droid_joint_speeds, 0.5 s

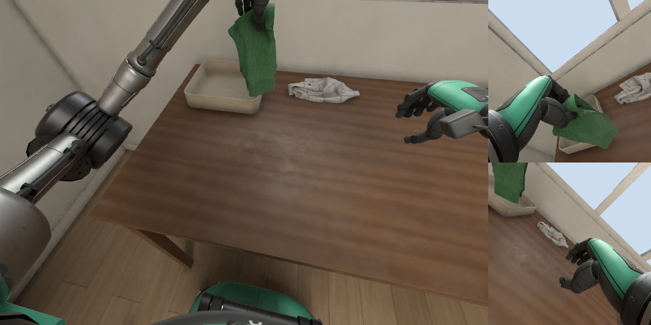R joints 19 62 -6 136 41 -66 36, 496 -232 985, 34 6 -94, 92 17 34, 40, tips 15 20 124, 21 74 126, 4 74 125, -13 75 121, -28 77 109. L joints 74 22 -43 97 17 -87 45, 655 93 1106, 42 2 -91, -91 -5 -42, 4, tips 14 -28 124, 22 -47 125, 2 -48 126, -13 -47 122, -28 -49 110. Torso joints 227. Base. Head 12 45. Camera 140 17 1268, 58 15 -80, 20 -98 -3

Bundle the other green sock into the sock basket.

[0.00, -0.04, 0.05, 0.02, 0.01, -0.04, -0.03, 0.58, 0.000, 0.000, 0.000, 0.000, 0.000, 0.000, 0.000, 0.000, 0.000, 0.000, 0.000, 0.000, 0.000, 0.000, 0.000, -0.10, -0.13, 0.18, 0.02, -0.16, -0.06, -0.15, 1.00, 0.000, 0.000, 0.000, 0.000, 0.000, 0.000, 0.000, 0.000, 0.000, 0.000, 0.000, 0.000, 0.000, 0.000, 0.000, -0.026, 0.000, 0.000, 0.000, 0.00, 0.00]
